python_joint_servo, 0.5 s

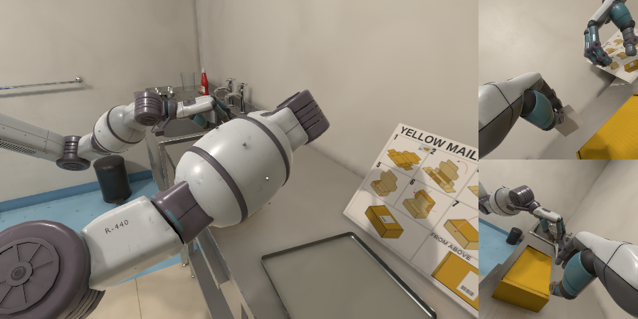R joints 91 33 -48 61 113 -77 -63, 882 -153 204, 5 40 -91, 13 90 41, 43, tips 21 26 153, 30 90 154, 6 90 154. L joints 64 24 -36 106 -1 -54 29, 885 66 206, 72 1 -69, -67 28 -69, 0, tips 22 -48 153, 30 -66 154, 6 -65 154. Torso joints 482. Base. Camera 579 -737 523, 36 81 -46, 91 -41 -2
right.servo_j([1.597, 0.572, -0.842, 1.065, 1.980, -1.339, -1.104])
right.gripper.move(0.043)
right.move_thumb(0.021, 0.026, 0.153)
right.move_index(0.030, 0.090, 0.154)
right.move_middle(0.006, 0.090, 0.154)
left.servo_j([1.114, 0.423, -0.633, 1.857, -0.021, -0.947, 0.506])
left.gripper.move(0.000)
left.move_thumb(0.022, -0.048, 0.153)
left.move_index(0.030, -0.066, 0.154)
left.move_middle(0.006, -0.065, 0.154)
torso.move(0.482)
base.move(0.000, 0.000, 0.000)

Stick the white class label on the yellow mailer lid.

right.servo_j([1.596, 0.572, -0.843, 1.067, 1.979, -1.337, -1.102])
right.move_thumb(0.022, 0.026, 0.153)
right.move_index(0.030, 0.090, 0.155)
left.servo_j([1.151, 0.327, -0.733, 1.870, -0.038, -1.002, 0.463])
left.move_thumb(0.021, -0.051, 0.152)
left.move_index(0.030, -0.064, 0.154)
left.move_middle(0.006, -0.064, 0.153)
